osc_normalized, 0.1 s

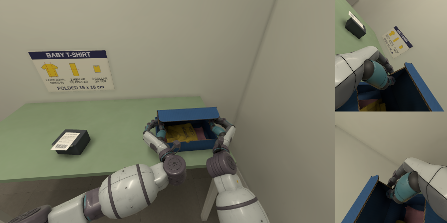R 786 -288 927, 96 27 1, 27 -96 0, 1, tips 21 46 152, 30 68 155, 5 67 154. L 786 -14 923, 96 -28 0, -28 -96 0, 1, tips 21 -52 152, 30 -73 154, 6 -73 154. Base. Head -5 35. Camera 232 -8 1381, 82 -7 -57, -9 -100 0

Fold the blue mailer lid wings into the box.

[-0.009, 0.000, -0.014, 0.000, 0.000, 0.000, 1.00, 0.000, 0.000, 0.000, 0.000, 0.000, 0.000, 0.000, 0.000, 0.000, -0.007, 0.000, -0.013, 0.000, 0.000, 0.000, 1.00, 0.000, 0.000, 0.000, 0.000, 0.000, 0.000, 0.000, 0.000, 0.000, 0.000, 0.000, 0.000, 0.000, 0.000]
